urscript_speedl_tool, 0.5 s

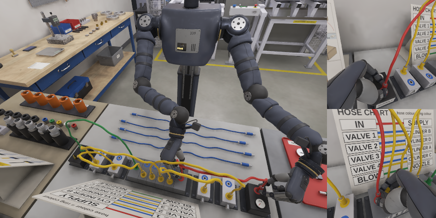R 37 593 255, 34 82 -46, -78 -4 -63, 0, tips 13 35 124, 17 56 125, 7 45 63, -10 43 55, -22 42 51. L 321 594 197, -64 74 19, 30 2 95, 0, tips 14 -36 124, 17 -57 125, 7 -45 63, -10 -43 56, -22 -41 51. Base. Camera 674, -3 70 72, 100 4 0

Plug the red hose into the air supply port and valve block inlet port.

speedl(in_tool([-0.007, -0.001, 0.011, -0.05, 0.01, -0.04]), a=5) # right
rq_move(255) # right
set_thumb([0.000, 0.000, 0.000]) # right
set_index([0.000, 0.000, 0.000]) # right
set_middle([0.000, 0.000, 0.000]) # right
set_ring([0.000, 0.000, 0.000]) # right
set_little([0.000, 0.000, 0.000]) # right
speedl(in_tool([-0.010, 0.001, 0.010, 0.03, 0.00, 0.03]), a=5) # left
rq_move(255) # left
set_thumb([0.000, 0.000, 0.000]) # left
set_index([0.000, 0.000, 0.000]) # left
set_middle([0.000, 0.000, 0.000]) # left
set_ring([0.000, 0.000, 0.000]) # left
set_little([0.000, 0.000, 0.000]) # left
set_base([0.000, 0.000, 0.000])
